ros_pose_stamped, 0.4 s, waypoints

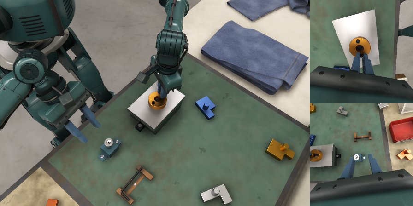R 461 -176 153, 58 7 -81, 12 -99 0, 40. L 508 80 94, 1 -1 -100, -90 44 -1, 9. Base. Camera 739 -323 746, -29 46 -84, 78 62 7
right_pose: {position: {x: 0.4612, y: -0.1762, z: 0.1528}, orientation: {x: -0.951, y: -0.059, z: -0.304, w: 0.020}}
right_gripper: {position: 0.0397}
left_pose: {position: {x: 0.5080, y: 0.0804, z: 0.0937}, orientation: {x: -0.529, y: 0.848, z: -0.004, w: 0.001}}
left_gripper: {position: 0.0088}
base: {forward: 0.0000, left: 0.0000, turn_left: 0.000}

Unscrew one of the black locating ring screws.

right_pose: {position: {x: 0.4617, y: -0.1761, z: 0.1526}, orientation: {x: -0.950, y: -0.059, z: -0.305, w: 0.019}}
left_pose: {position: {x: 0.5074, y: 0.0802, z: 0.0933}, orientation: {x: -0.805, y: 0.593, z: -0.002, w: 0.001}}
left_gripper: {position: 0.0237}
base: {forward: 0.0004, left: 0.0005, turn_left: 0.000}
